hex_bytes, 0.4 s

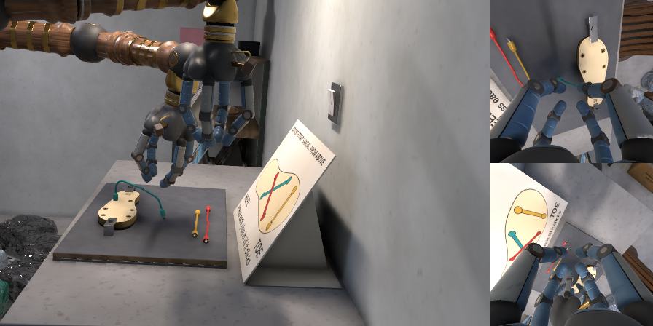R -47 196 1040, 0 100 0, -98 0 22, 30, tips 0 -25 179, 25 0 179, 0 25 179, -25 0 179. L -181 341 1246, -21 97 10, -79 -10 -60, 38, tips 0 29 179, 29 0 179, 0 -28 179, -29 0 179. Camera 468, 2 23 97, 100 -7 0

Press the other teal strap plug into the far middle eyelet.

8067FB803800800800D8E80080080080080080080080080080080080097D74988A7767126D1CE8800800800800800800800800800800800800
